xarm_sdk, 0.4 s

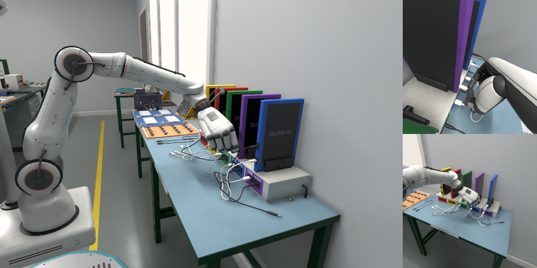R 697 -141 114, 37 -4 -93, -13 -99 -1, 0, tips 23 57 155, 26 76 157, 9 63 90, -14 61 80, -31 59 73. Base. Camera 187 -812 452, 47 83 -30, 88 -48 2
arm.set_servo_cartesian([697.3, -141.0, 113.6, -179.2, -21.8, -7.6])
arm.set_gripper_position(0)
arm.move_thumb(23.0, 56.8, 154.9)
arm.move_index(26.4, 75.5, 157.4)
arm.move_middle(9.1, 63.5, 89.6)
arm.move_ring(-14.4, 61.3, 80.0)
arm.move_little(-31.2, 59.0, 72.6)
base.move(0.0, 0.0, 0.0)

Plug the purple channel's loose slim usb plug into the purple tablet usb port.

arm.set_servo_cartesian([702.1, -140.5, 114.7, -179.3, -22.0, -7.3])
arm.move_thumb(29.0, 82.3, 138.8)
arm.move_index(32.3, 50.3, 139.2)
arm.move_middle(9.1, 64.4, 89.5)
arm.move_ring(-14.6, 61.7, 79.7)
arm.move_little(-30.4, 58.6, 73.0)
base.move(0.1, 0.0, 0.0)
